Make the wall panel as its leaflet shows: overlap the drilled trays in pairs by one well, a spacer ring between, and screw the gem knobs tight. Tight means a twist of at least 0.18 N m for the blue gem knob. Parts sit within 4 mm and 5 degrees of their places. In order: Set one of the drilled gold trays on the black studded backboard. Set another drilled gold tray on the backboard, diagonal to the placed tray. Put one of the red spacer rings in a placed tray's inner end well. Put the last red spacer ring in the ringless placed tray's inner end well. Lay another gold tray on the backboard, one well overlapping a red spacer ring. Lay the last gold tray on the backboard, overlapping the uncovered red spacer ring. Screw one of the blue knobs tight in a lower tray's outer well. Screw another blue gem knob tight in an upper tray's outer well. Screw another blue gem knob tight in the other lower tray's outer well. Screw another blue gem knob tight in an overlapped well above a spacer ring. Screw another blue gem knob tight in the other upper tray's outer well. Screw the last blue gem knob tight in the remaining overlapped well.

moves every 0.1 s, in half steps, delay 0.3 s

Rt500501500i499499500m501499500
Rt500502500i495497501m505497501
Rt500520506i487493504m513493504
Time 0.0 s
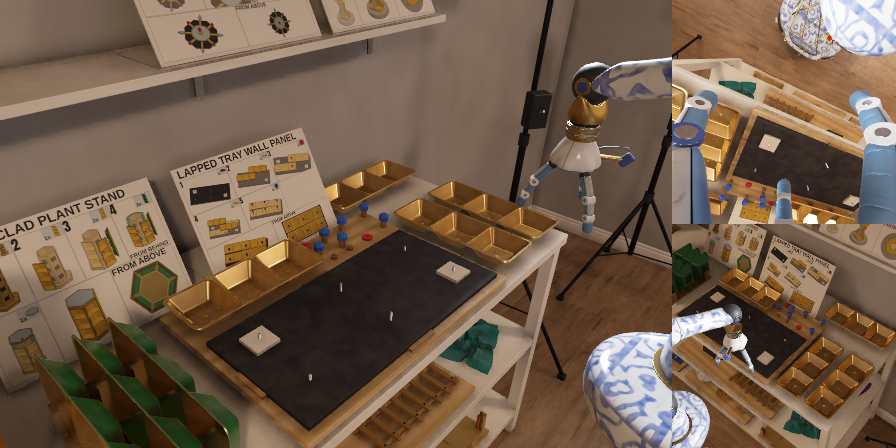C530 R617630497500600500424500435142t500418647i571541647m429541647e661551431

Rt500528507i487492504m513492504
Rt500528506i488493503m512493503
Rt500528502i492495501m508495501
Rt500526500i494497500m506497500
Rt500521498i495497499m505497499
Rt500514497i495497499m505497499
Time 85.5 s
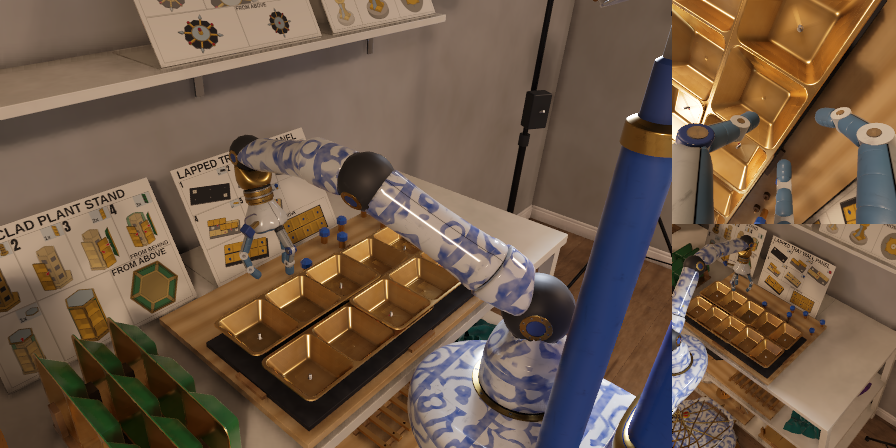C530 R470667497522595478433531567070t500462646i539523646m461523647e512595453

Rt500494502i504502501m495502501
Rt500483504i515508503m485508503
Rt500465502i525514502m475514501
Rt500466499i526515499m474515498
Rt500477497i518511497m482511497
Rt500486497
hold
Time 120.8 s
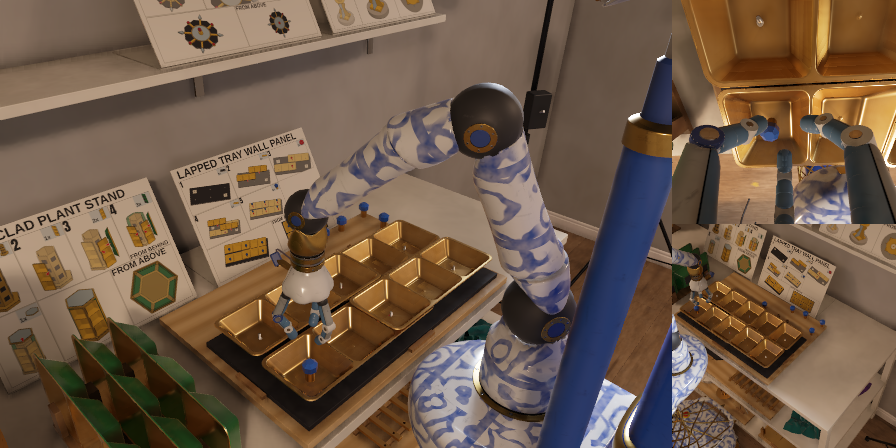C530 R487669452500600500597500526041t500472647i525514646m476515646e545558422

R494500625502452501500
R493500627502452501500
R491500626502450501500
R492500625502452501500
R494502625502452501500
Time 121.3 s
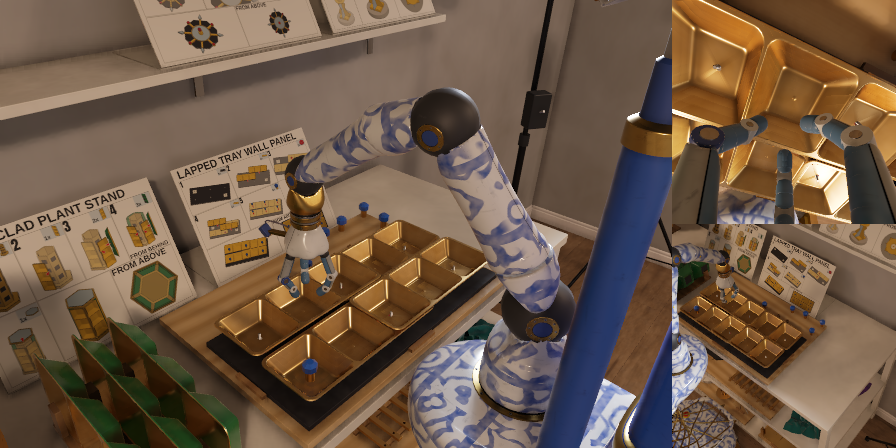C530 R486669485500600499576500565041t500472647i525514646m476515646e536565437

R494504621502452501500
R494514606501458503500
R495528582501468503500
R497536545502482501500
R498536514
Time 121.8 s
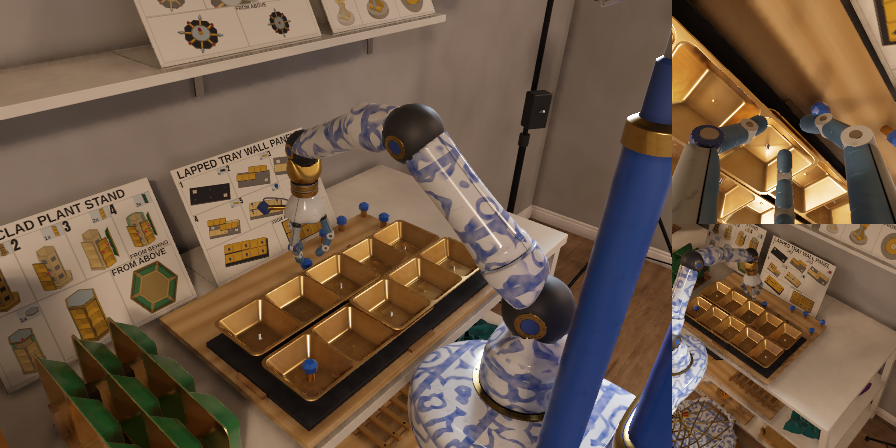C530 R484669519501600499540500592041t500472647i525514646m476515646e529578458

R500522500
hold
hold
R498498499
R498502499
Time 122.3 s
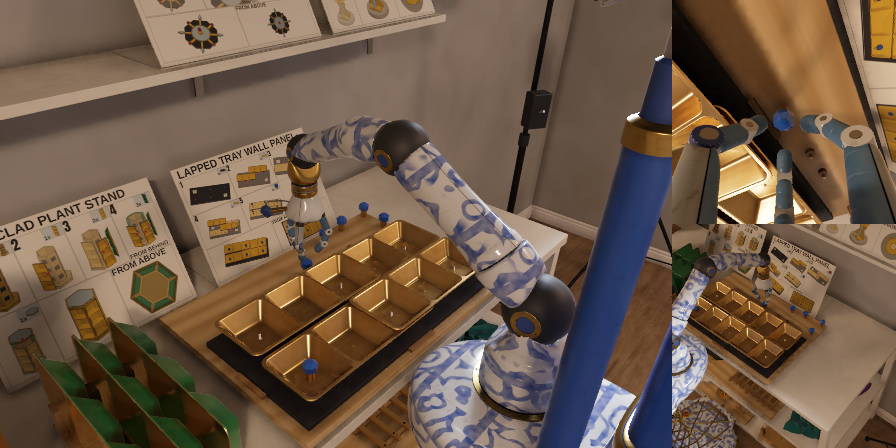C530 R484677530501600499526500597041t500472647i525514646m476515646e527587467

R499516497
R497534496501498503500
R499540497
R500538500
R500524500
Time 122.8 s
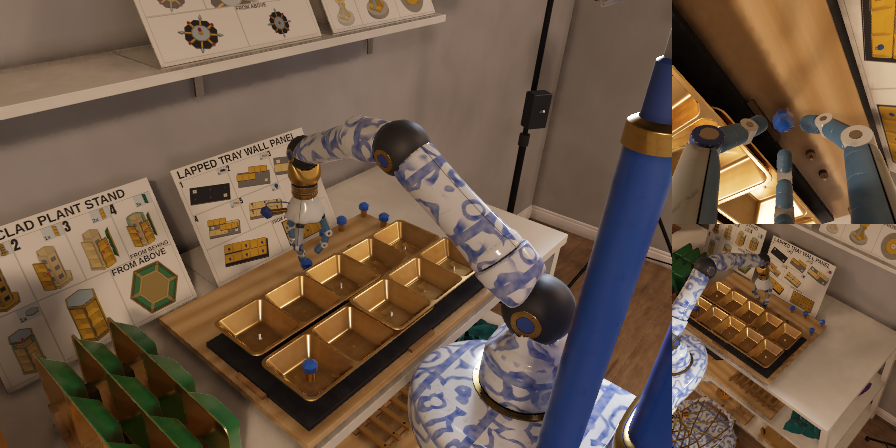C530 R484678530500600500526500597041t500472647i525514646m476515646e527587467

hold
hold
hold
Rt500503500i498499500m501499500
Rt500505500i496498500m503497500
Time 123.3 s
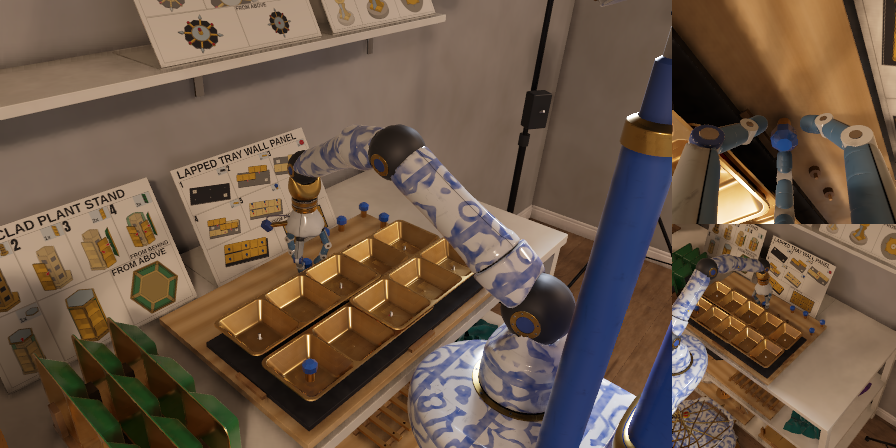C530 R483686529499600500525500597041t500472647i525514646m476515646e526589468

Rt500505500i496498500
Rt500505500i496498500m504497500
Rt500505500i496498500m504498500
Rt500505500i496498500m504498500
Rt500505500i496498500m504498500
Rt500503499i497498499m503498499
